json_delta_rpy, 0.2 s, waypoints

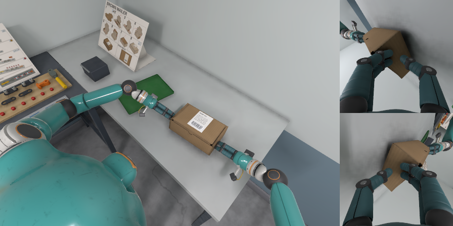R 497 -219 60, 28 84 -47, -36 54 76, 16, tips 0 -17 146, 12 16 147, -12 16 147. L 508 55 60, 21 -86 -47, 42 51 -75, 15, tips 0 17 146, 12 -15 147, -12 -16 147. Base. Camera 80 -233 759, 50 34 -80, 58 -81 2

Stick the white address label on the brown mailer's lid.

{"right": {"position": {"x": -5.7, "y": 5.9, "z": -7.8}, "rotation": {"roll": -0.1, "pitch": -5.4, "yaw": 0.0}, "grip": 0.21, "thumb": {"thumb_x": 0.0, "thumb_y": -0.3, "thumb_z": -0.5}, "index": {"index_x": 0.0, "index_y": 11.5, "index_z": 2.5}, "middle": {"middle_x": 0.0, "middle_y": 9.5, "middle_z": 2.3}}, "left": {"position": {"x": -6.3, "y": -5.0, "z": -8.3}, "rotation": {"roll": -0.5, "pitch": -5.6, "yaw": 0.1}, "grip": 0.19, "index": {"index_x": 0.0, "index_y": -10.7, "index_z": 3.1}, "middle": {"middle_x": 0.0, "middle_y": -7.9, "middle_z": 2.1}}}
